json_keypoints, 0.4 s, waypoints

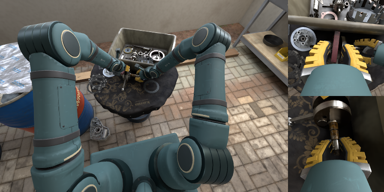R 635 -107 44, 50 49 -72, 86 -42 31, 18. L 668 -16 119, 53 -32 -79, -51 -86 0, 31. Camera 76 -16 724, 50 -12 -86, -23 -97 0
{"right": {"points": [574.9, -165.0, 129.9, 618.2, -98.6, 37.8, 651.0, -114.4, 49.7]}, "left": {"points": [604.4, 21.6, 213.1, 654.5, -38.4, 118.6, 681.0, 5.5, 118.6]}}

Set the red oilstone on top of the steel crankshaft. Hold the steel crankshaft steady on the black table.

{"right": {"points": [575.0, -164.3, 129.9, 610.3, -94.1, 34.9, 658.9, -117.7, 52.5]}, "left": {"points": [576.8, 39.1, 278.2, 627.3, -20.2, 183.6, 652.9, 22.4, 183.6]}}
